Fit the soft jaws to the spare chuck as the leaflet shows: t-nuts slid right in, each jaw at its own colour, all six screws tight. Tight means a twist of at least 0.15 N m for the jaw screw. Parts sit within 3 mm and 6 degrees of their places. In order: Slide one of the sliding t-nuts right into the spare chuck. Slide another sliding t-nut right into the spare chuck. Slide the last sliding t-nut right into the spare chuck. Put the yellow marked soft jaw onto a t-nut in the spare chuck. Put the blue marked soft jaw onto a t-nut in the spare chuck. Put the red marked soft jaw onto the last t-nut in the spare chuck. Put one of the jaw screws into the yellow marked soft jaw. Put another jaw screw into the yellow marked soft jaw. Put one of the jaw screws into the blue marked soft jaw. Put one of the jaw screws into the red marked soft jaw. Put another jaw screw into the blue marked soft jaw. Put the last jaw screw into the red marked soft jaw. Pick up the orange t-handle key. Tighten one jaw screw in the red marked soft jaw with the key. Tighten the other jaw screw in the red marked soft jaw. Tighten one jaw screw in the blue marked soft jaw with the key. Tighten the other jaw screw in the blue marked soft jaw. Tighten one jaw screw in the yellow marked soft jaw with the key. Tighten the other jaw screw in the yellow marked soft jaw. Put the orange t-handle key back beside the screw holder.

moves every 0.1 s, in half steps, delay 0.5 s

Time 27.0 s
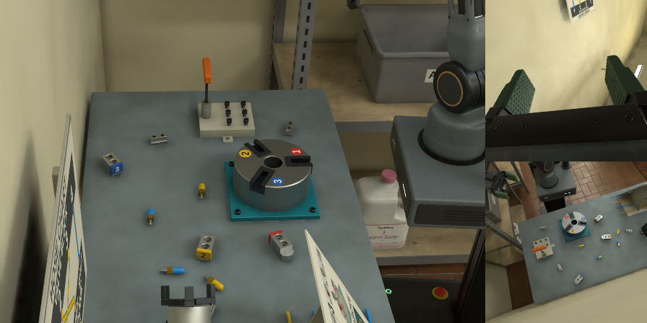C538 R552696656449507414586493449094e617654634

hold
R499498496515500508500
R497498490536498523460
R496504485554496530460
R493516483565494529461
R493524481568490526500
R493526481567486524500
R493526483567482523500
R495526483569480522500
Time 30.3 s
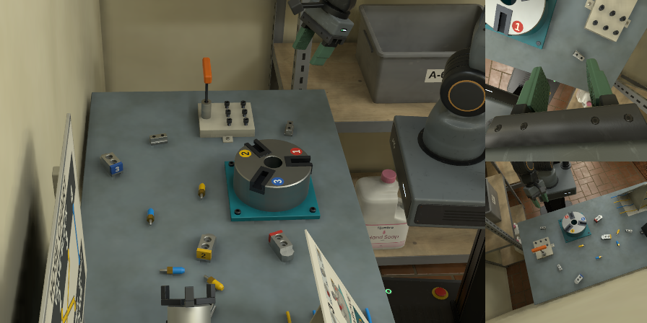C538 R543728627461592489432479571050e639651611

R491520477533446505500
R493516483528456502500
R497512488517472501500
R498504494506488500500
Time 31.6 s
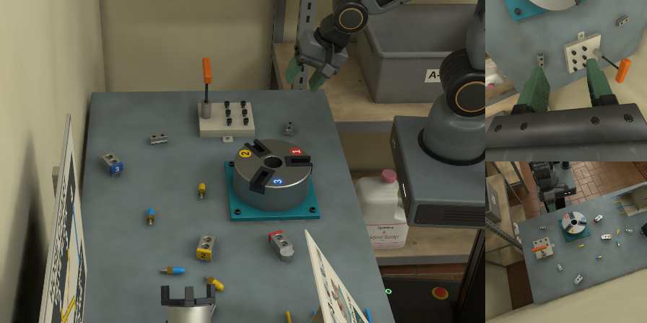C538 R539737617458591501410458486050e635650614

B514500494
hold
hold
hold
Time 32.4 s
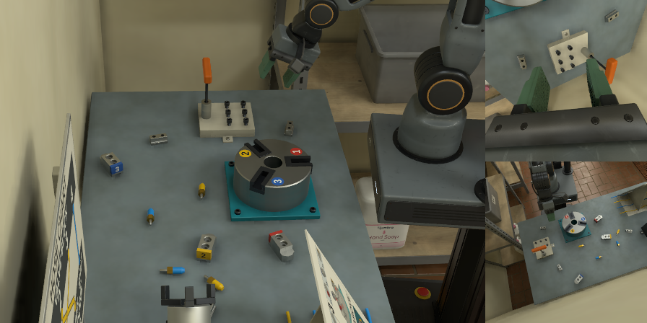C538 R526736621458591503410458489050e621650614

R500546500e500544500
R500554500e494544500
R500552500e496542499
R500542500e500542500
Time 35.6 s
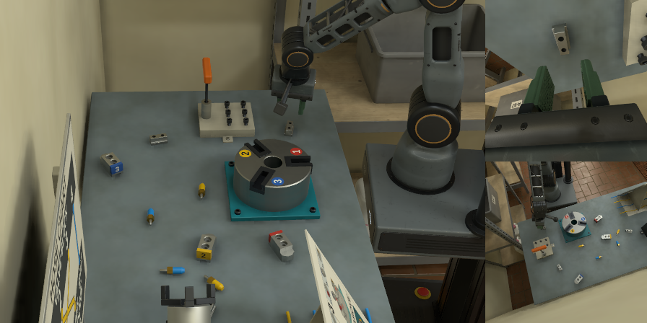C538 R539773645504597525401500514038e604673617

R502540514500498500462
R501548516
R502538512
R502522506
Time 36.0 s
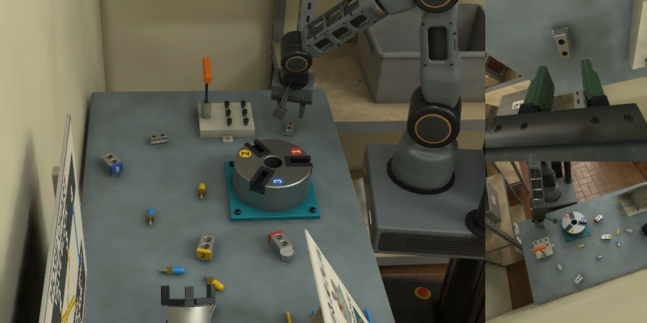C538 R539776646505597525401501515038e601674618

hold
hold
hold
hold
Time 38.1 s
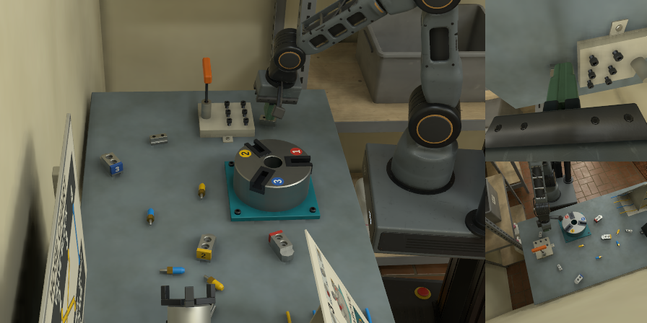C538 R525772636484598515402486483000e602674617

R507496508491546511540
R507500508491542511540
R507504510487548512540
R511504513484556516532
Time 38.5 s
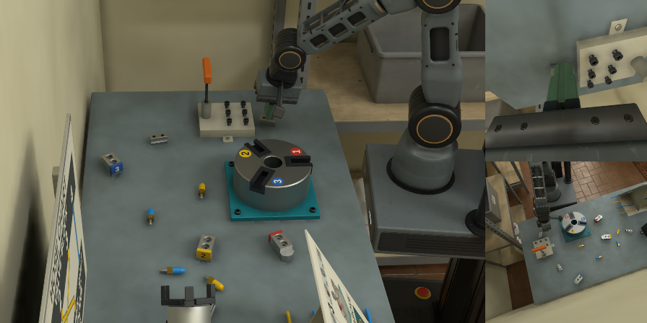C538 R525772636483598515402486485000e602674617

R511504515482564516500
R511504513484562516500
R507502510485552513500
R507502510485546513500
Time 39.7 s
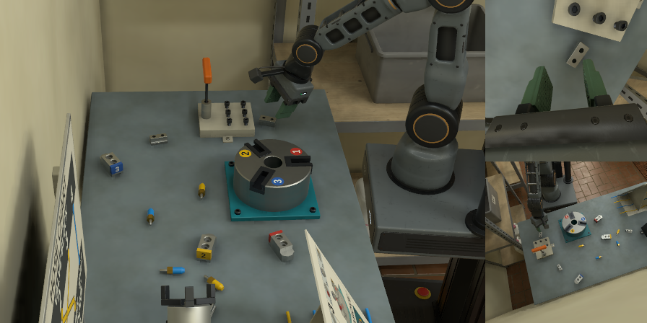C538 R531772643470595511461477589042e610673616

R499520509483538507500
R494524508489528506500
R495516504494514502500
R498504501
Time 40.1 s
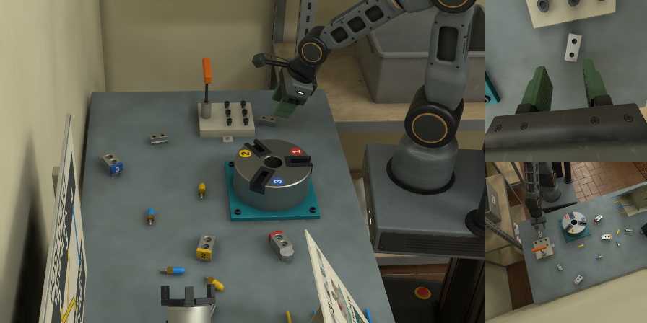C538 R532773645465593510495488599042e611673616

hold
hold
R492520502
R485540505501500502460
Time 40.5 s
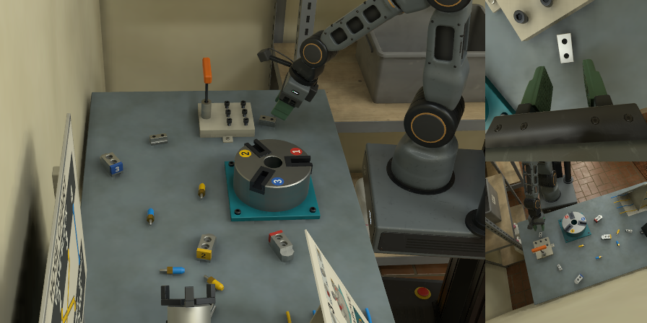C538 R532777647463592509523499597042e608673618

R481544506500502500460
R485534505500500500460
R492520501
R498508501500500500462
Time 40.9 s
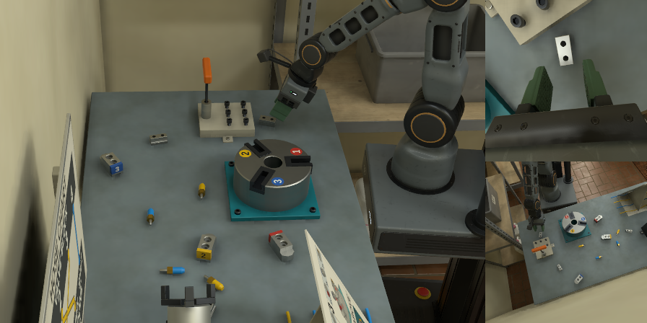C538 R532779648463592509524500597042e606673619

hold
hold
hold
hold
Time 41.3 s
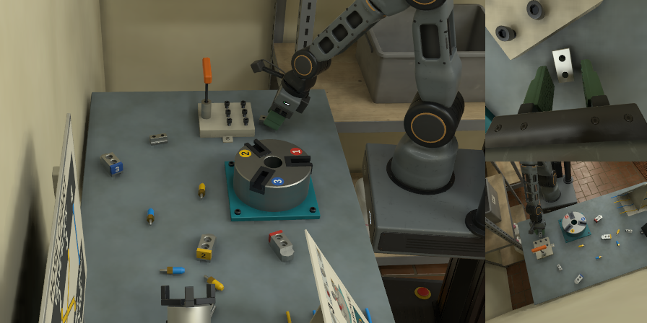C538 R529786649463592509524500597029e597675622

hold
R499466498504492501500
R499432492511484496500
R502416479524476490500
R500420466536470487500
R499426456545464482500
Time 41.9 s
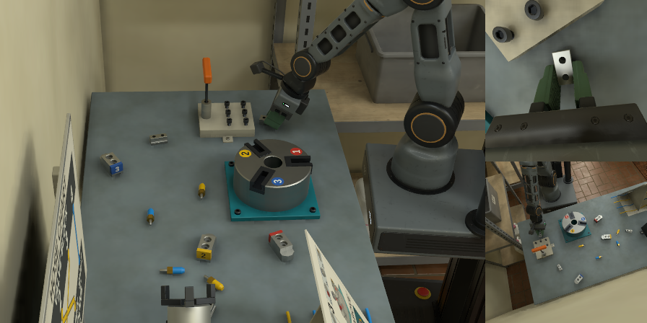C538 R529786649463592509525500597019e597675622

R501430449549460476500
R500440448550458472500
R500452448548458468500
R498468448546460466500
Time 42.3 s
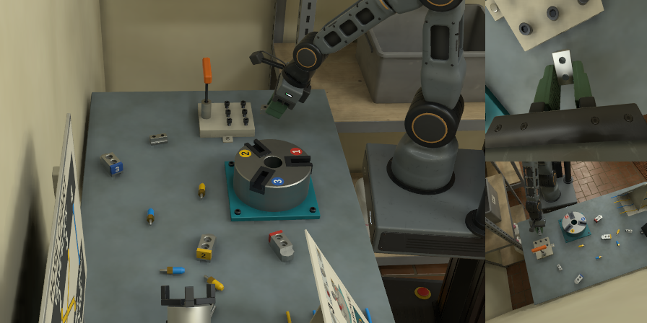C538 R529775646464593513514491599019e607673618

R499480450543464465500
R499490458536468468500
R500496466529474472500
R501498464529474467500
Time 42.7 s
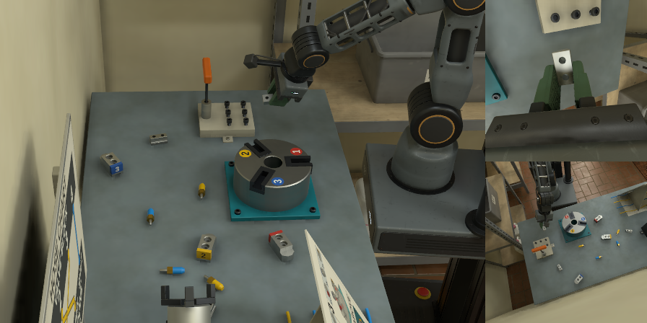C538 R529761636472589536482459589019e616673615

R501498456536470461500
R499496450538470454500
R500496448539470450500
R499496446538472448500
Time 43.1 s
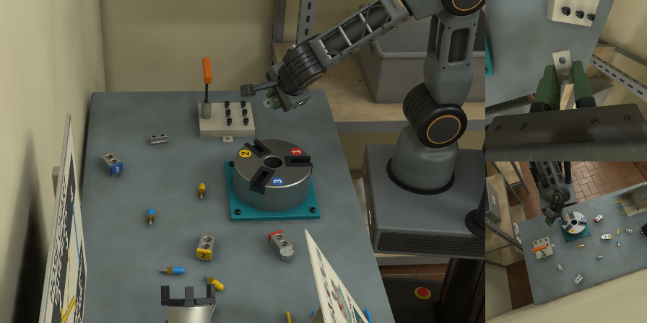C538 R529755626481580556449443564019e611673614

R501496445537474446500
R500498448537478444500
R499502452535480445500
R499514463526486456500
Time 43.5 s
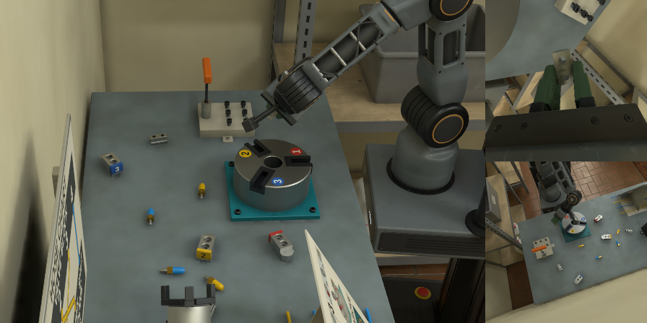C538 R529754616489567574419451533019e598675607

R500528479514490472500
R499526492506496486500
hold
hold
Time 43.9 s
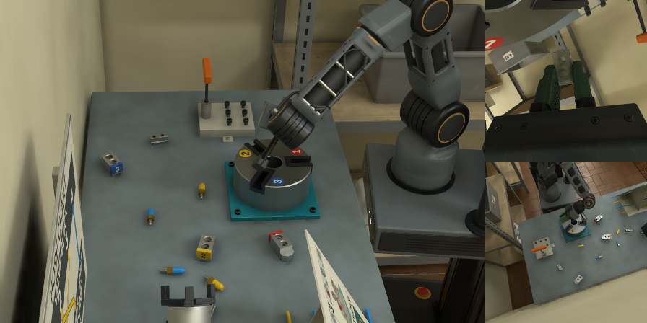C538 R529754606496550587403478508019e589678599

hold
hold
R501502502
R503504501
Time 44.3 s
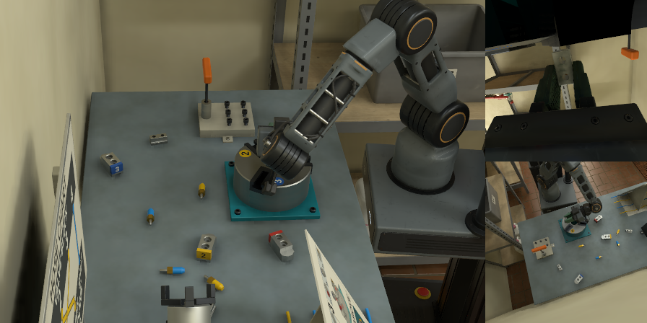C538 R529758601500538592400501499019e582683592

R501506502
R501508502498498501500
R501506502
R500504500
hold
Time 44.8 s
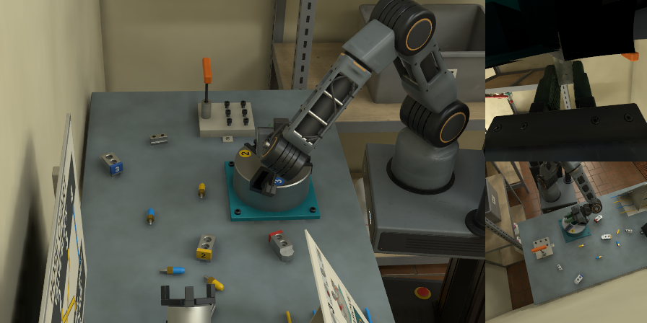C538 R529758601500539592400501499019e582684592

R500502500
R500502500
R500504500
hold
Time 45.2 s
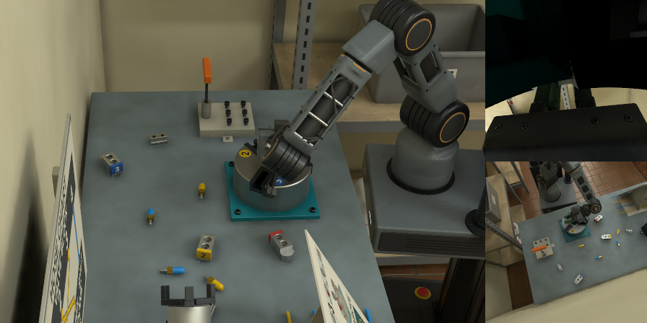C538 R529760601499539592400501499019e582684592

hold
hold
hold
R500502500
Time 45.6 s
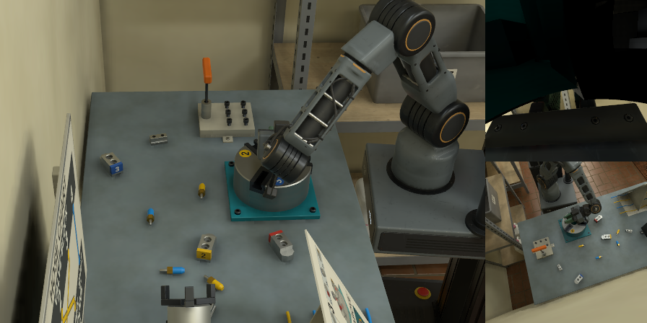C538 R529760601499539592400501499019e582684591

hold
R500500500
hold
hold
hold
hold
hold
R500500500500500500520
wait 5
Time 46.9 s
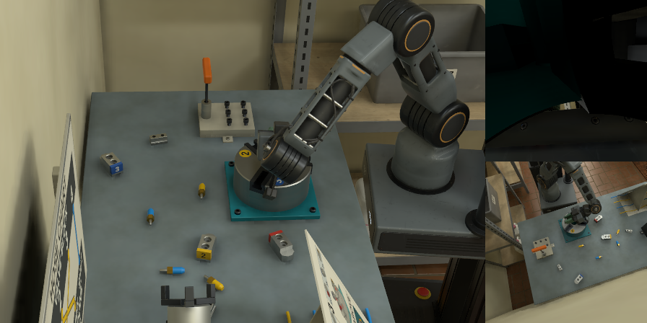C538 R529760601499539592400501499019e582684591

R500498500
R500486500
R501472502499502503500
R501454502494508514500
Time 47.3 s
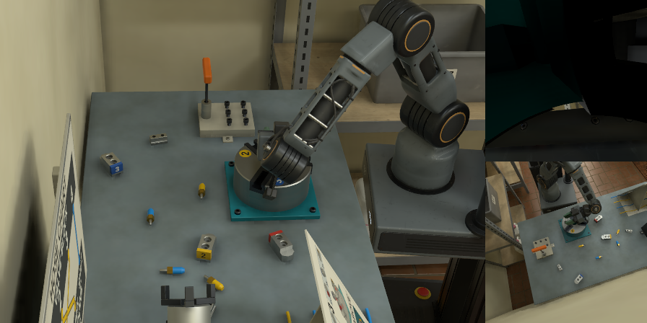C538 R529760601499539592400501499039e581684591

R501446504486514528500
R500456506473522540500
R501472508465528547500
R499482509458532547500
R501486508458536545500
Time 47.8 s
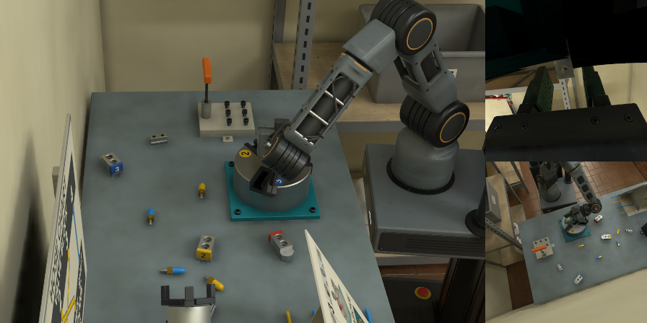C538 R529757601499540592400499500039e584682593

R501488508456540541500
R500492506458542539500
R500492506458544534500
R500494506459546530500
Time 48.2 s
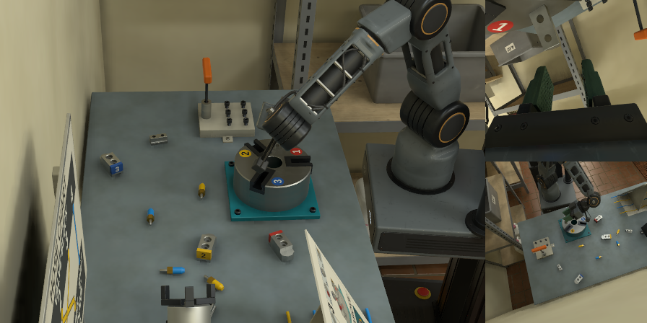C538 R529749602500555584404475516039e591678599

R499496504459550528500
R499496504459552524500
R499496504460554519500
R499498504459554517500
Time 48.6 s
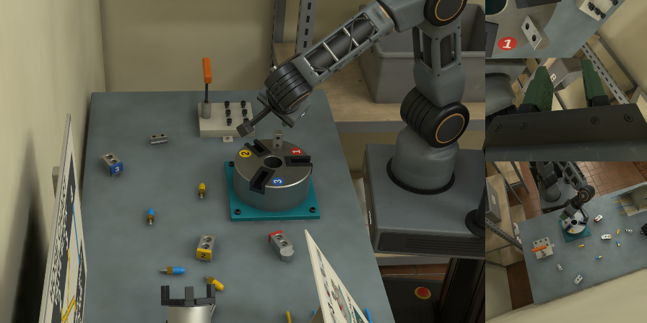C538 R529746604500580560429458556039e601674608

R499500504464550512500
R501500504468544506500
R499500504468546504500
R501500504465550501500
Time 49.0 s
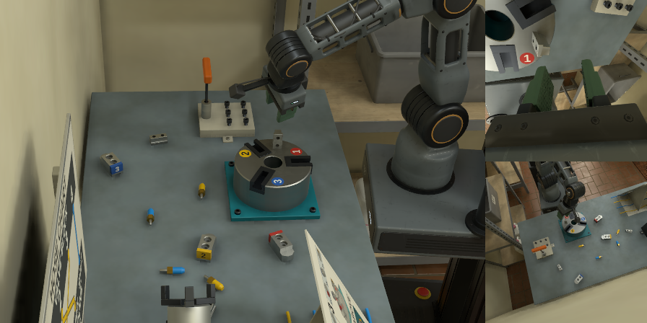C538 R529745604501593536459467585039e606673612

R501502504463554497500
R499502504462556493500
R499502504461556489500
R500502506459556484500
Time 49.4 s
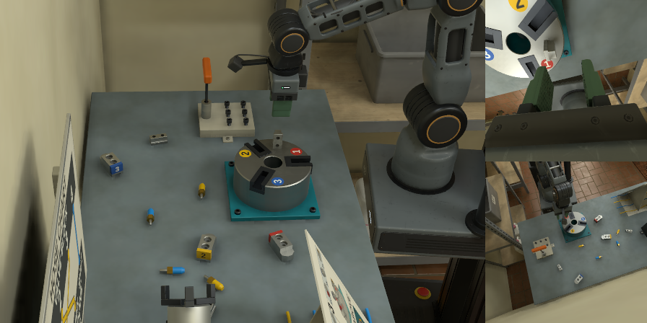C538 R529745605501599510496490599039e609673614

R500502506458556480500
R499502504459554477500
R499504504460550473500
R500506506461548469500
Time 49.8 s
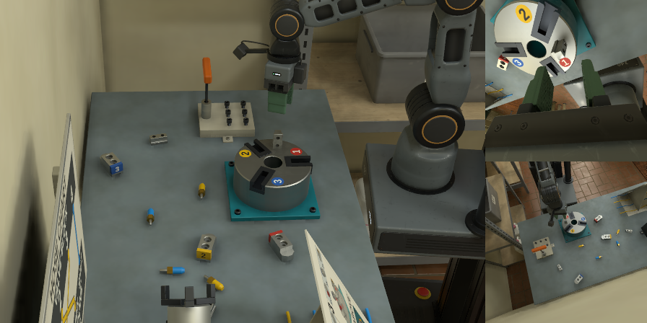C538 R529745606501599483535515592039e610673615

R500506506459546465500
R500506506459544463500
R500508506459540458500
R500512506463534457500
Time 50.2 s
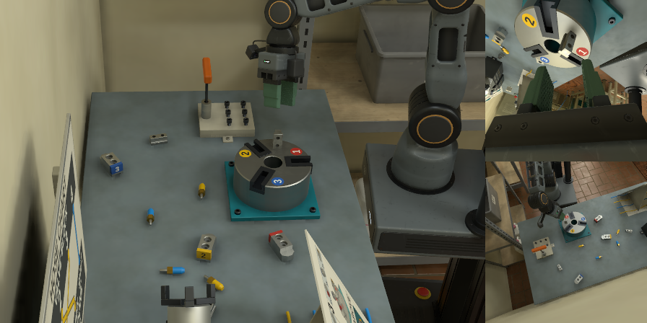C538 R529745607501589454572532562039e607673616

R499524504474526466500
R501532504484516478500
R501522502493508490500
hold
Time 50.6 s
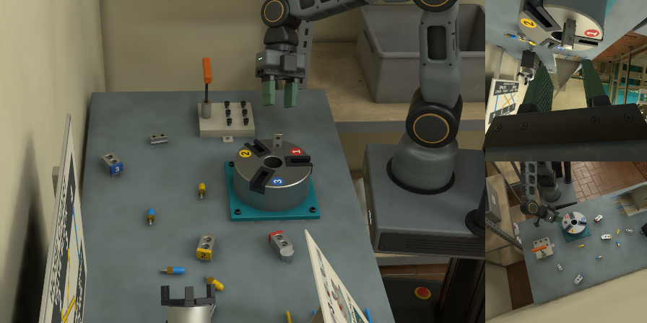C538 R529747608501571430594523524039e601674619

hold
hold
R501518489500500500492
R502532479
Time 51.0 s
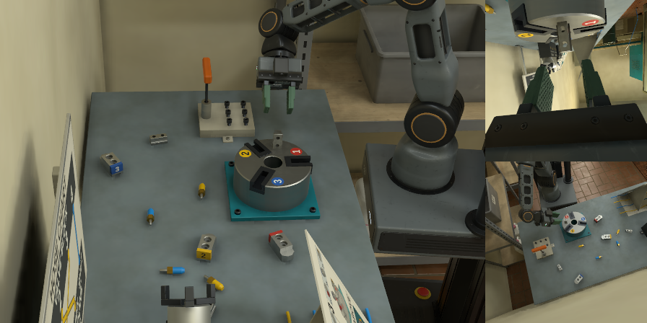C538 R529751610501555416600501502039e593676624

R500536475
R500532479
R499528484
R500522487
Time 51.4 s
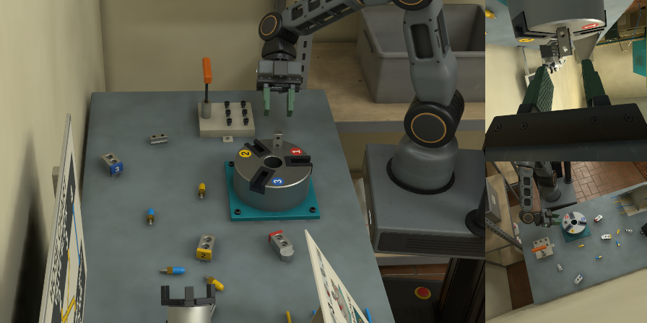C538 R529752610501554416600500501039e592677624

R502512493
R501504497
hold
R500500500500500500468
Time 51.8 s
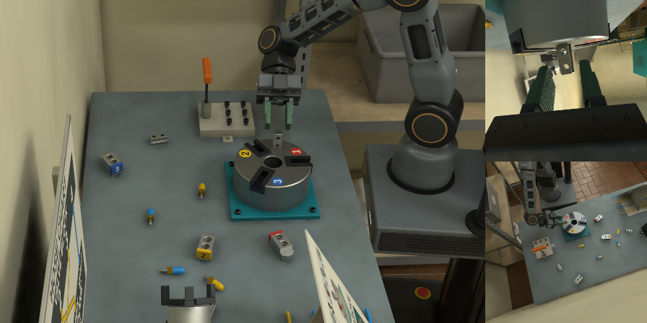C538 R529760605501554416600500501031e589678624

hold
hold
hold
hold
hold
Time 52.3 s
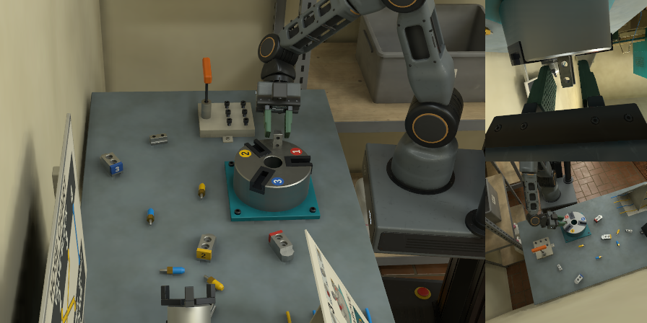C538 R529762603501554416600500501031e588678624

hold
hold
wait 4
R496468493510504499500
R493440483524506497500
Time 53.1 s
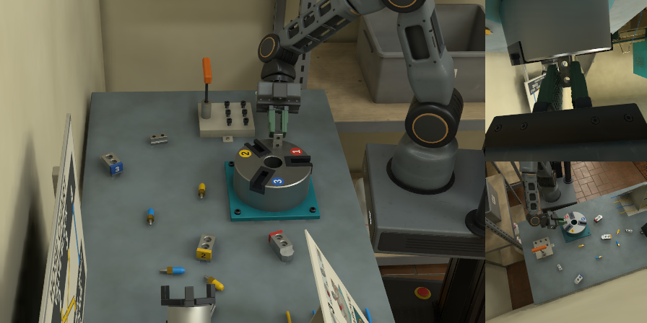C538 R529762603501554416600500501013e588678624

R490438470545510496500
R484456457560512498500
R477464447568514501500
R475468443568516501500
R475476441557518501500
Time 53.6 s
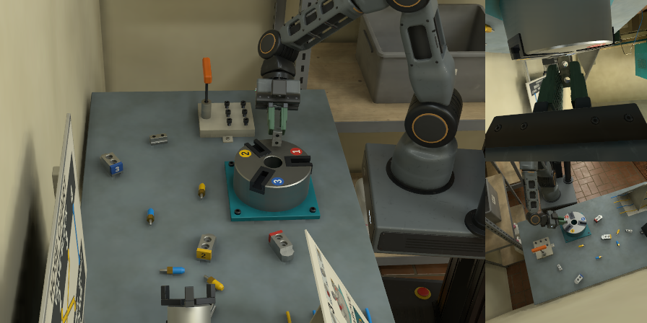C538 R528758603500558419600499499013e590677623

R476484438546520500500
R480492445531516498500
R483500453524514497500
R483512447531516492500
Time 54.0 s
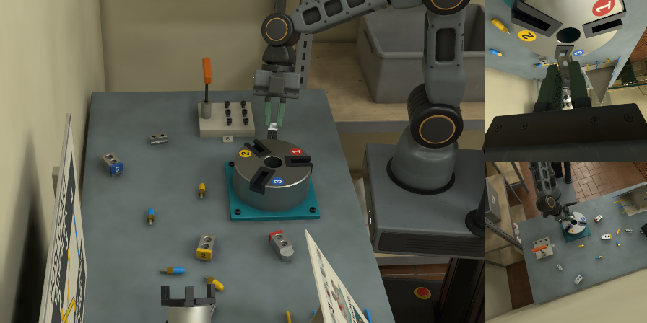C538 R524748591495590457599501489013e606673614

R479526433542520487500
R477542430554520479500
R482554437559518473500
R485562448560516472500
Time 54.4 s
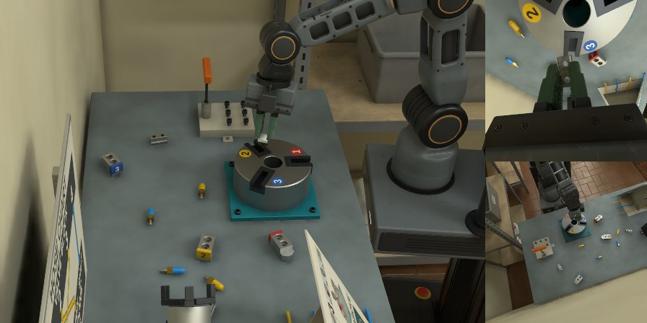C538 R520746580493598484598504478013e602674611

R491562459557514475500
R498552480541510483500
R504540501524506490500
R505520509
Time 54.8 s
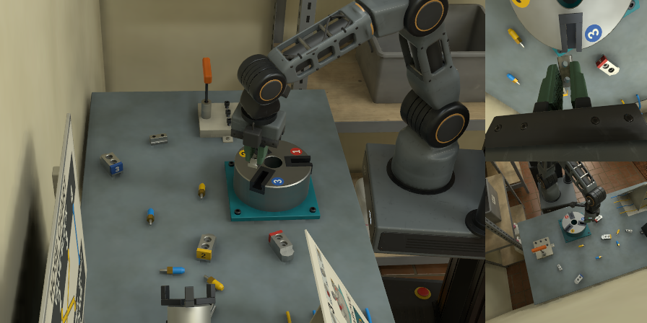C538 R516752567504599516595501468013e589678601

R502508506
hold
hold
hold
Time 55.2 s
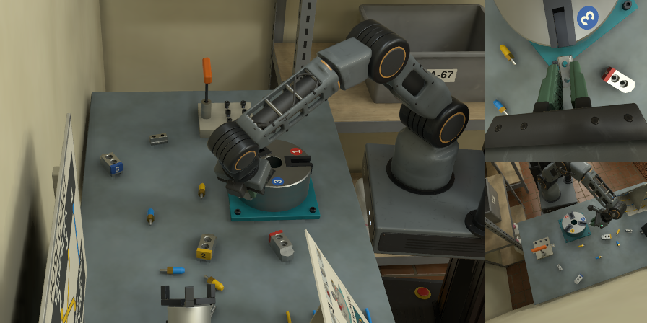C538 R515764560522585548592499460013e571694584

R503500503
R504498507
R505498509
R503500510
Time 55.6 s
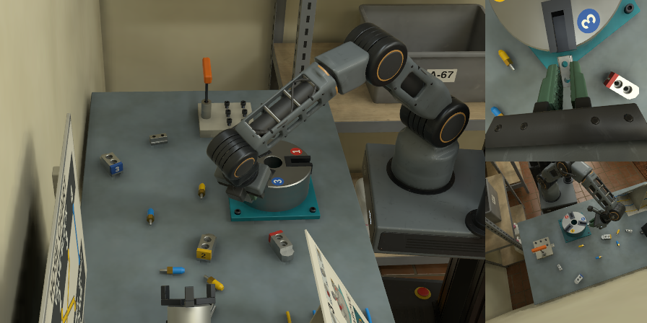C538 R515766562523584549591499459013e569696583

R502500508
R502498508
hold
hold
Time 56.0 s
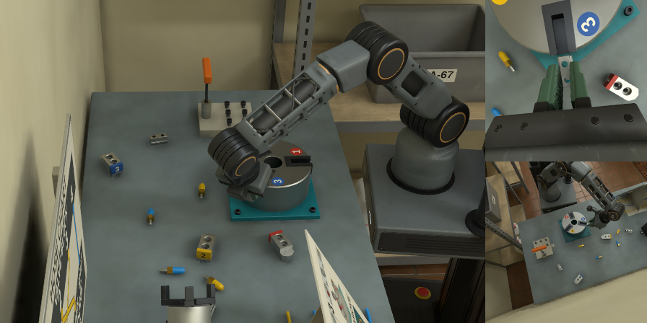C538 R516766563523584549591499459013e570695584

hold
R504500507
R507500515
R508500518
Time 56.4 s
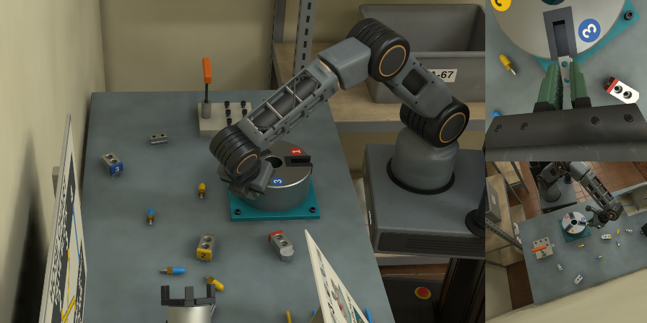C538 R516766564523584549591499459013e570694584

R507500517500500500513
R505500509
hold
hold
hold
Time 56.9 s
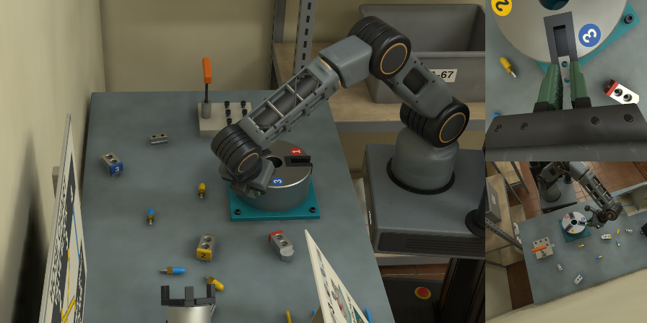C538 R517766566523584549591499459013e571693585

hold
R499502498
R492520482
R484534463
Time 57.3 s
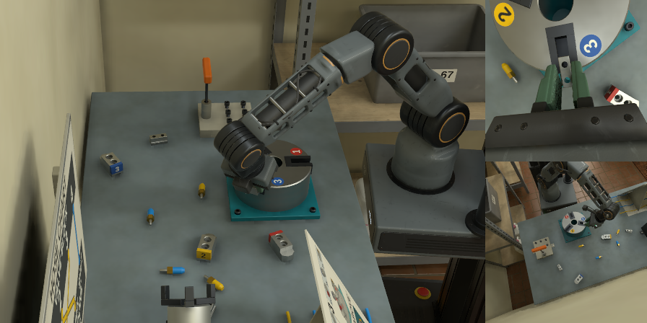C538 R518766568523584549591499459021e572691586

R482528457
R488510464
R505502475500500500500
R520500483
R522500497
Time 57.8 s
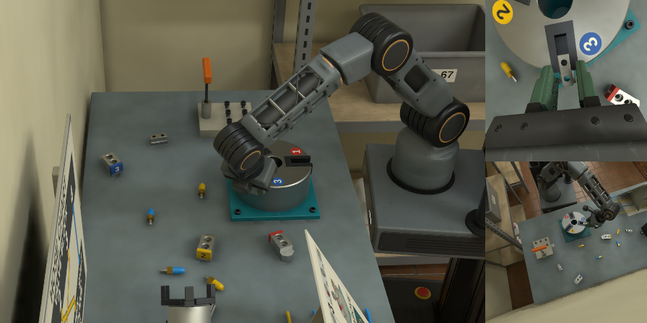C538 R517769565523584549591499459026e570695584

R518498511
R515500520
R512500525
R509500522
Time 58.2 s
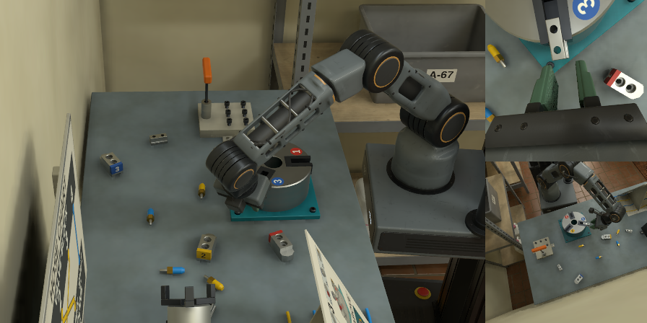C538 R516772558523584550591499459026e569698580

R507500517
R506500511
R502498508
hold
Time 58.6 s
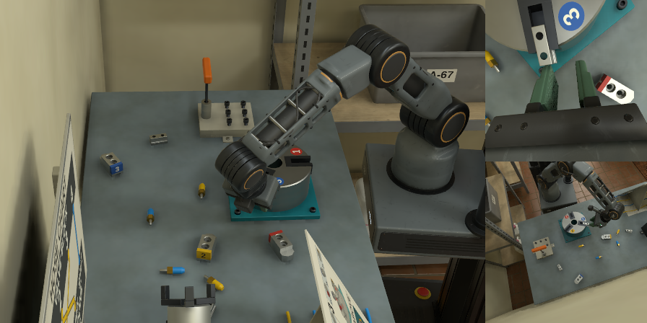C538 R520771560523584549591499459026e571695582

R501500504
hold
hold
R499498498
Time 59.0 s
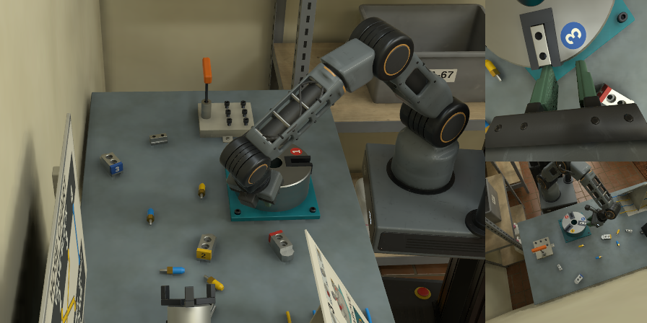C538 R521772564523584549591499459026e572693584

R498492494
R497482490
R496474489497498499500
R492474482484480497500
R486480471470462497512
R482490464459450503500
